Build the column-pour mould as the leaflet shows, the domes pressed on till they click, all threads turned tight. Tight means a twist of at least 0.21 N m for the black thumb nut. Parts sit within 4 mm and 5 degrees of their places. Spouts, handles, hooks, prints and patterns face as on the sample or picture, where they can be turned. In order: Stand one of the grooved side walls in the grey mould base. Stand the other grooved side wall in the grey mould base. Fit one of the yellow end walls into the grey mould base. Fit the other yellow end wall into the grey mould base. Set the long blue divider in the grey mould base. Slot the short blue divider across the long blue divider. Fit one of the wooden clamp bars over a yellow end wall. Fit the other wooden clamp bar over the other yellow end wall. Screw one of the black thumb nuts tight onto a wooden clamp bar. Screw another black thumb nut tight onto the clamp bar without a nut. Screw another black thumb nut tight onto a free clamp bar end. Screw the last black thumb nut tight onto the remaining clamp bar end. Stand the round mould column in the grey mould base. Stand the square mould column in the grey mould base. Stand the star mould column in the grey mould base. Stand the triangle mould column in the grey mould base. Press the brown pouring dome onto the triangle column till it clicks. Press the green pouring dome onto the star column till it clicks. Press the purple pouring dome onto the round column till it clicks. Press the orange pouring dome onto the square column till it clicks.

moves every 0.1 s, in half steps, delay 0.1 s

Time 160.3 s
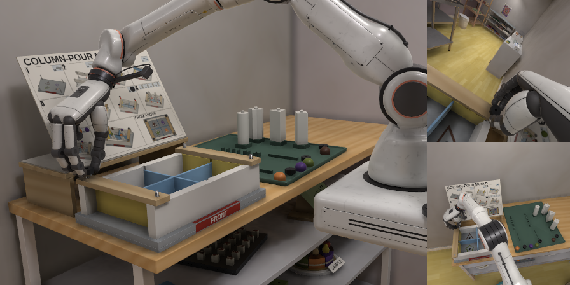C513 R423568511500600496437497422021t521542677i534585678m509583678r486561579l469560572e533471513

hold
hold
R503502498504500499500
R503506498508504501500
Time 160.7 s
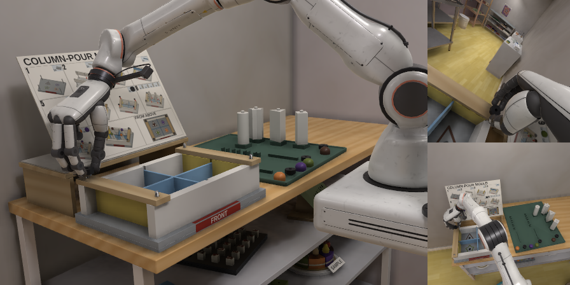C513 R423569511500600497437498422021t522542677i534585678m509583678r486561579l469560572e533471512

R503504498507528500500t504523493m500493497
R503504500502556499500t504526492i497484494m500492496
R503504500500570500500t505529491i497483494m500491496
R503504500501570502500t505530491m499491496
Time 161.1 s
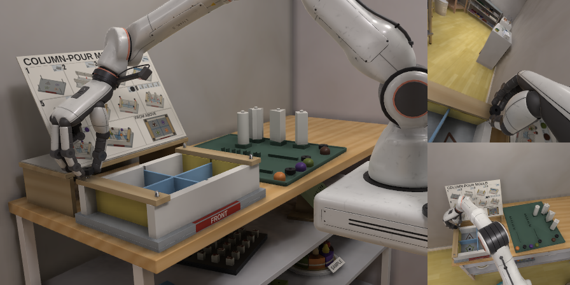C513 R423569511501600499415500447021t521542677i534585678m509582678r486561579l469560572e540463508

R503504500501560502500
R503504500501552502500
R503504500503548500500
R502504499503540500500
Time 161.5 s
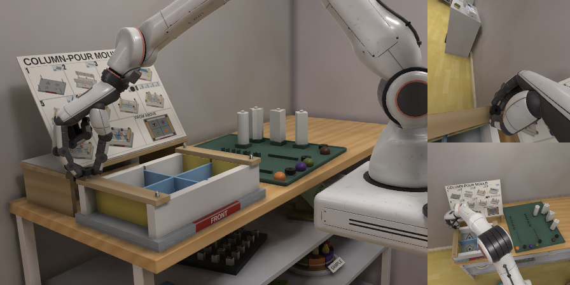C513 R423569511500600499401500486020t521542677i534585678m508582678r486561579l469560572e546458503

R502504499503534500500
R503504500501534502500
R503504500501534502500
R502504499502532499500
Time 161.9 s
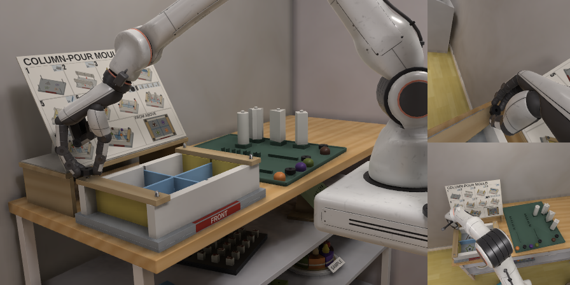C513 R423569511500600499401500512020t521542677i534584678m508582678r486561579l469560572e548456500

R502504499502532499500
R502504499502534499500
R502504499501534502500t507530491i496483494
R503506500500538500500
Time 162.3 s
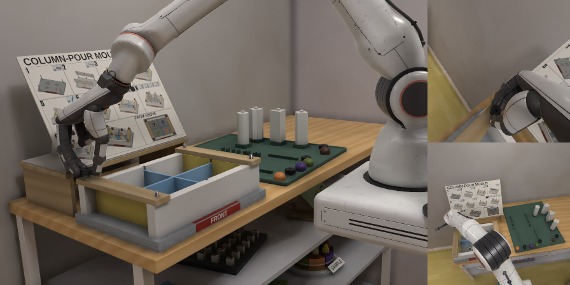C513 R423569511500600499406500535020t520542677i534584678m508582678r486561579l469560572e548456497

R501506502502548499500
R500504500502552499500
R500504500503534500500
hold
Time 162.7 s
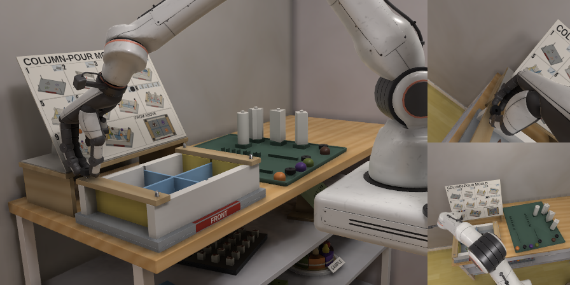C513 R423569511500600499422500562020t521541677i533584678m508582677r486561579l469560572e545458494

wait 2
Rt504515496i499491497m500496498
Rt499500500i500499500m500499500
Rt500499500i500501500m500501500
Rt500499500i500502500m500502500
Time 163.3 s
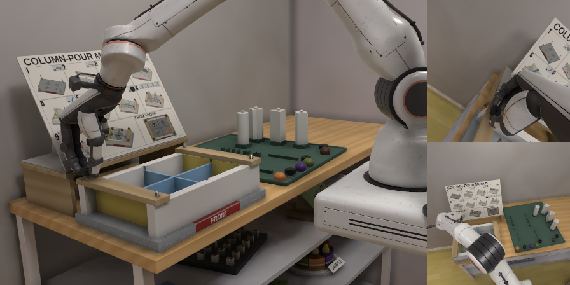C513 R423569511500600500422500563023t520539678i533584678m508582678r486561579l469560572e545458493

Rt501499500i500503500m500503500
Rt501499500i500503500m500503500
Rt502495499i500509500m500512500r500498505l501498504
Rt502493499i500511500m500514500l500498504
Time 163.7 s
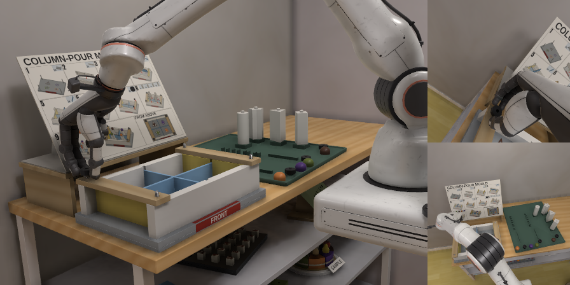C513 R423569511500600500422500563028t520537678i533588678m508585678r486561579l469560572e545458493

Rm501511500r500497510l501497508
Rt500500499l500499505
Rt500503500r500500505
Rr500500503l500500502
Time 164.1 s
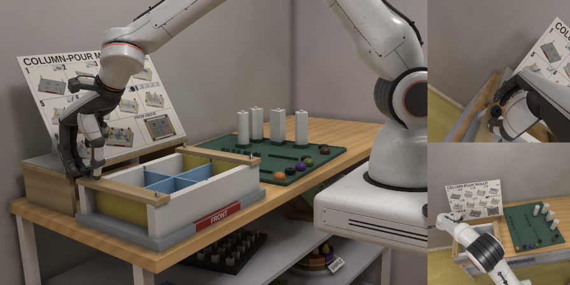C513 R423570511500600500422500563045t522532676i533598678m509598678r486558589l469556580e545458493

R504498499500488500500r500500503l501500502
R506498498500466500500l501500502
R507498500500450500500r500499502l501500502
R506496501500452500500r500499502l500500502
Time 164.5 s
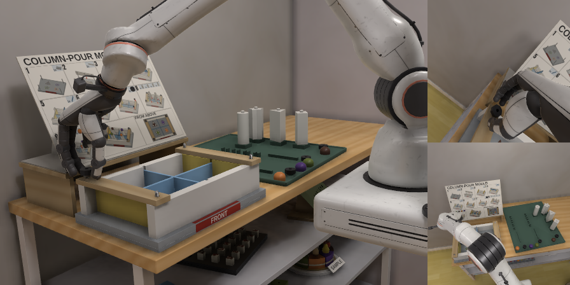C513 R423570511500600500413500549043t522535677i533598678m509598678r486558592l470556582e547457495

R504496502498462501500l500499502
R504498499498466501500
R504498499498466501500
R503496500498468501500
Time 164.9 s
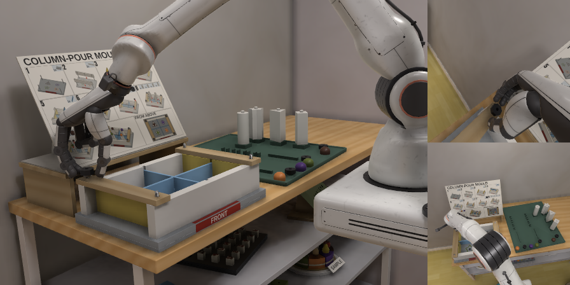C513 R424570511501600501402501522042t522535677i533598678m509598678r486557594l469556584e548456498

R503498500498468501500
R503498500498468501500
R503498500498468501500
R503496500498464501500
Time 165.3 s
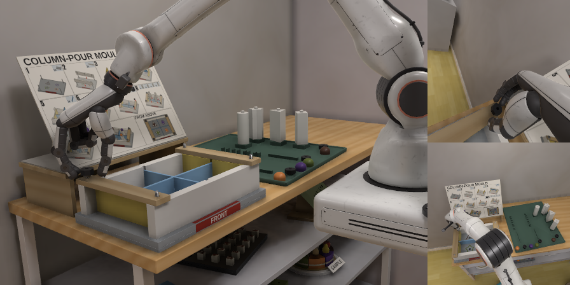C513 R424570511500600501400500498042t522535677i533598678m509598678r486557594l469556584e547457501

R503498500497460500500
R502498499497456500500
R503498500498452501500
R503496500498440501500
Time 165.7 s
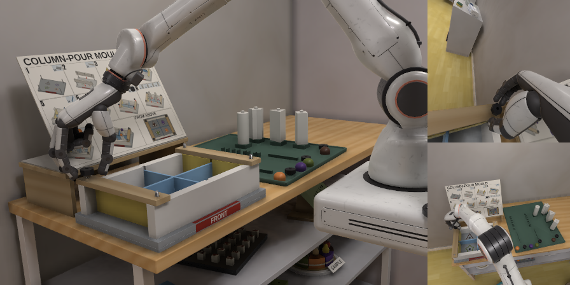C513 R424570511500600501406501467042t522535677i533598678m509598678r486557594l469556584e544460505

R503496500497434500500
R502498499497430500500
R503498500497442500500
R503498500497470500500
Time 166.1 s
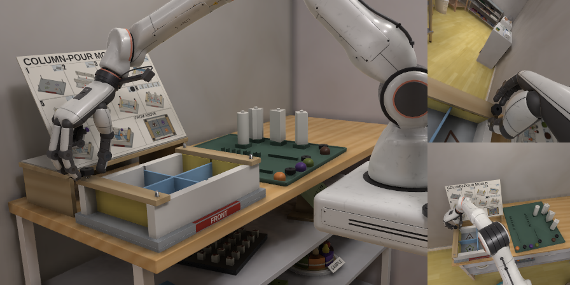C513 R424569511499600501431500427042t522535677i533598678m509598678r486557594l469556584e535468511

hold
hold
hold
R500492497495500503500
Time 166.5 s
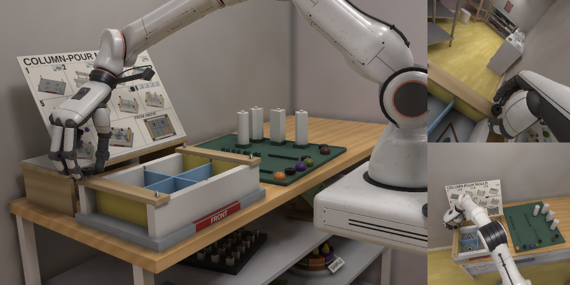C513 R424569511500600500437500422042t522535677i533598678m509598678r486557594l469556584e534470512

R499484491492500506500
R503486466493500505500
R504494440
R484498436
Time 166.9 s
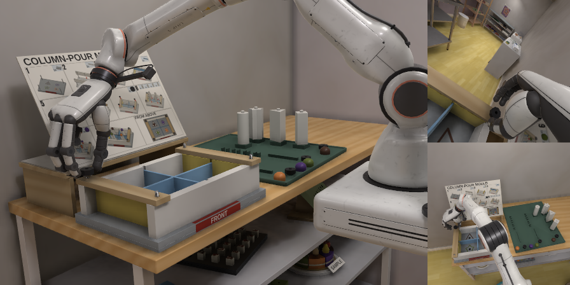C513 R424568506497600496437495422046t521531677i533598678m509598678r486557594l469556584e536468510

R456498452t500506499
R443498492t497508498
R448498530t495506499
R480498558t497501500
